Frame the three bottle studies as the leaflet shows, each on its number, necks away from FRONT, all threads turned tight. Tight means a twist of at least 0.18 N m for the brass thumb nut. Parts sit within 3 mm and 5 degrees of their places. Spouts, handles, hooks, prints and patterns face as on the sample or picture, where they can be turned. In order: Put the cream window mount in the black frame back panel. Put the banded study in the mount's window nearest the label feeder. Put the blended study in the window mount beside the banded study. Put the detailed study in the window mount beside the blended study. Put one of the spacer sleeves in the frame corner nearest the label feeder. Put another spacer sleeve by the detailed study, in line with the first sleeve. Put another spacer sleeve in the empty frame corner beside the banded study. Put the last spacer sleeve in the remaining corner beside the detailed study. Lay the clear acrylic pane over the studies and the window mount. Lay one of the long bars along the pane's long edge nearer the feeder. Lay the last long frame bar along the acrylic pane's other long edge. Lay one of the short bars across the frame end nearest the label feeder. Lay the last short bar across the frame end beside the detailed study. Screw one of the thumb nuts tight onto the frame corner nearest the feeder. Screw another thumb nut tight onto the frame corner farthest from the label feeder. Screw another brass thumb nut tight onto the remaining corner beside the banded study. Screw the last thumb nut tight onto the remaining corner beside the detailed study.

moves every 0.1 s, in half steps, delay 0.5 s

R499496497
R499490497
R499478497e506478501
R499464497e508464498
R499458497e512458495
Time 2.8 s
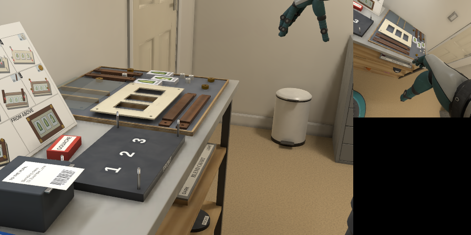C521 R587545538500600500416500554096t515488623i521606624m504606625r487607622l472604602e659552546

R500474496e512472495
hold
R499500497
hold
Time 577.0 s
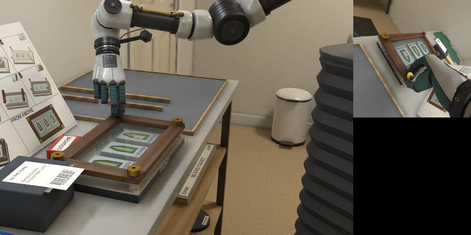C521 R465590504500600500520500402020t515528625i524563626m506563625r490540566l479539560e536537533

R504494500500550500500t505528489r500500497l501501497
R504494500500550500500t506531487i496483494m500484493r500500497
R503494499499550502500t507532486r500500497l500500498
R503496499499550502500t508532486r500500497l500500498
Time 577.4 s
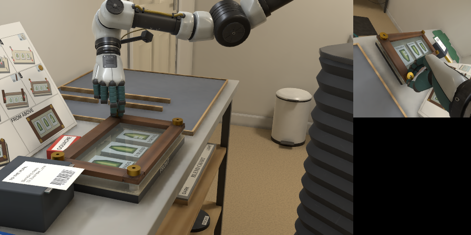C521 R465590504500600501508501400016t513531623i525562625m505561624r490540563l479539557e538540536

R503494499500552500500t508529488i497484494m498485493l500500498
R503494499500550500500t507524491i498487495m499488495r500501497l500501498
R503496499500550500500t506520493i498489496m499490496l500501498
R503496499500550500500t505516495i499490497m500492497
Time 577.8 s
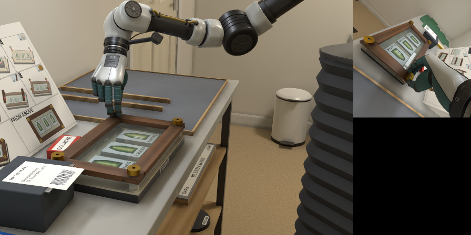C521 R465590504500600500479500402016t512531624i524562625m507561625r490540560l479540554e545547544

R504496498500550500500m500493497r499501499l500501499
R504496498500550500500t504516495i498490497
R504496498500550500500t504519494i498489496m500491496r499502499
R504496498500550500500t505522492i497488495m499490495
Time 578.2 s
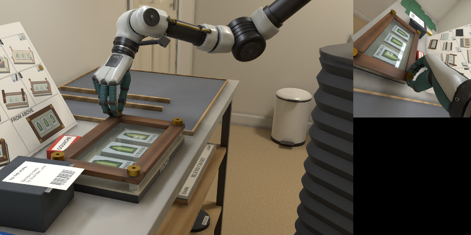C521 R465590504500600500447500415016t514531624i524562625m506561625r490541557l479540552e552552549

R504496498502552501500t506528489i497485494m499487494
R503496499502552501500t507530488m499486494
R503494499500550500500t507533485i497483493m499485493
R503494499501548498500
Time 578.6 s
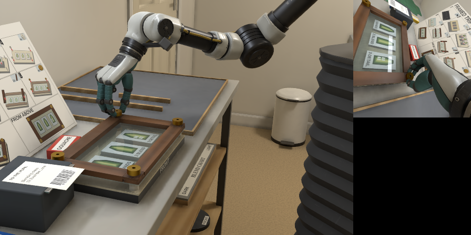C521 R465590504500600500420500441017t514530624i524562625m506561625r490542556l478541551e557556547

R503494499501550498500t506532486m500486493
R501494498502550501500t506530487i498483494m501487494
R501494498502552501500t505529488m501488494
R502494497500550500500t505528489i498484495m500489495
